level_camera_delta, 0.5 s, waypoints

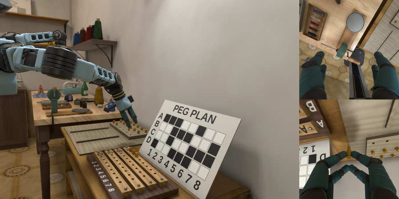R -75 263 956, 41 90 15, -32 -1 95, 7, tips 19 -12 130, 19 11 130, -19 6 128, -19 -6 128. L -572 43 1338, 0 100 0, 84 0 -55, 112, tips 19 66 131, 19 -66 131, -19 -66 131, -19 66 131. Base. Camera 383, 1 15 99, 100 -4 0

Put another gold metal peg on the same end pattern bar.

R568501297499547500493t500512495i500482492m500489495r500511495 L500500500 B500500500
